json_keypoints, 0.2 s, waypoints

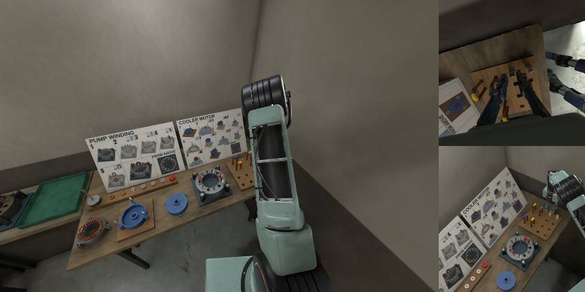R 548 -148 62, -1 0 -100, -94 -33 1, 24. Base. Camera 4 130 696, 74 -4 -67, -5 -100 0
{"arm": {"points": [548.8, -148.0, 181.5, 568.7, -140.9, 61.4, 527.6, -155.2, 61.6]}, "base": [0.0, 0.0, 0.000]}

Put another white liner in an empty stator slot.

{"arm": {"points": [548.6, -146.6, 173.5, 568.8, -139.9, 53.4, 527.6, -154.2, 53.6]}, "base": [-0.1, -0.1, 0.000]}
